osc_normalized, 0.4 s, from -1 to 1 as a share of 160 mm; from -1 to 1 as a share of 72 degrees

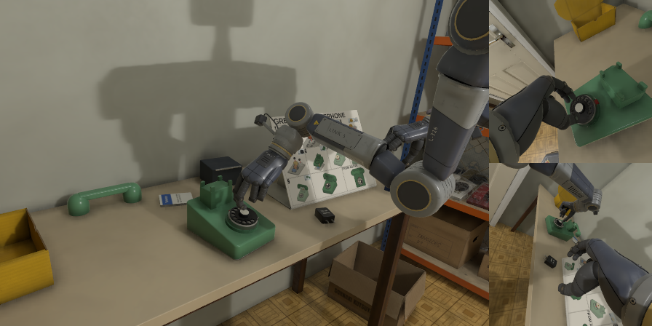R 330 -42 192, 30 20 -93, 36 88 30, 63, tips 14 7 125, 24 85 125, 6 86 126, -9 40 66, -21 39 59. L 460 357 121, 20 3 -98, 18 -98 0, 29, tips 16 -25 124, 24 -69 125, 6 -69 125, -10 -40 66, -21 -39 60. Base. Camera -124 819 489, 75 -57 -34, -59 -81 5

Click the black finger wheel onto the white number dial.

[0.000, 0.000, 0.000, 0.000, 0.000, 0.000, -0.32, 0.000, 0.000, 0.000, 0.000, 0.000, 0.000, 0.000, 0.000, 0.000, 0.000, 0.000, 0.000, 0.000, 0.000, 0.000, 0.016, 0.005, -0.089, 0.004, -0.004, 0.001, 0.63, -0.005, -0.026, 0.000, 0.000, 0.032, 0.000, 0.000, 0.032, 0.000, 0.000, 0.000, 0.000, 0.000, 0.000, 0.000, 0.000, 0.000, 0.000]
